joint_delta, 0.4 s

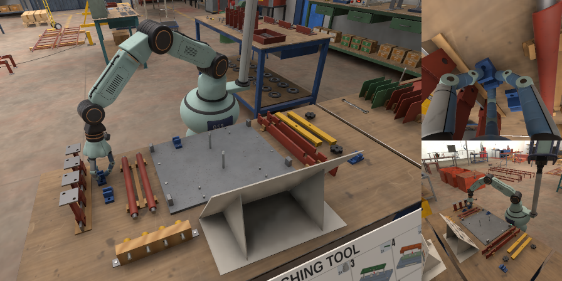R joints 65 50 76 14 41 -109, 271 -592 31, 11 -15 -98, 81 58 0, 27, tips 0 -25 147, 13 8 147, -21 12 147. Torso joints 279. Base. Camera 1090 -436 676, -76 28 -58, 37 93 -4

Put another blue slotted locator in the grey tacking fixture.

R500500500500500500479t500514494i482490488m518490490 B500500500
